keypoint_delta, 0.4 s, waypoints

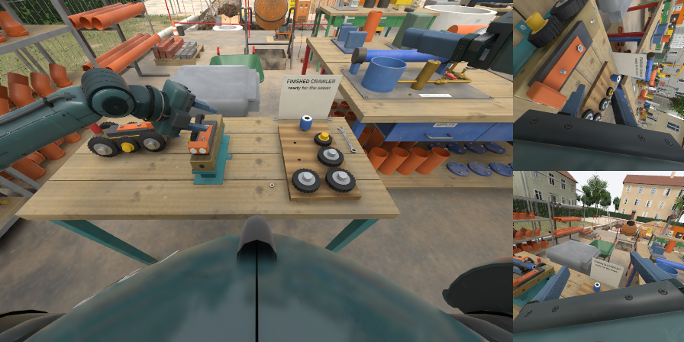R 277 43 325, -35 7 93, 86 -36 35, 110. L -136 265 408, 54 61 58, 55 -78 30, 48. Base. Head 0 50. Camera 1295, 0 77 64, 100 0 0

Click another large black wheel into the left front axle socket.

R500500500 L595508466519508471489487527
